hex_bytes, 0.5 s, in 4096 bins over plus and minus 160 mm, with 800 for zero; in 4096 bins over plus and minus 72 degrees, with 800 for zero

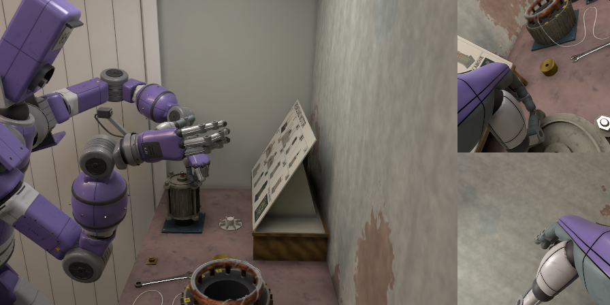R -49 258 860, 79 -17 59, 58 -10 -81, 96, tips 15 -12 123, 21 106 124, 4 106 125, -13 107 122. L -108 584 1274, 0 100 1, -56 -1 83, 2, tips 18 -34 106, 18 -57 108, 7 -45 63, -10 -43 56. Base. Camera 747, 0 35 94, 100 0 0

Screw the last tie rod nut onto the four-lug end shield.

80080080080080080000080080080080080080080080080080080080081F7EB7FF8037F8DF0FFF800800800800800800800800800800800800800800800
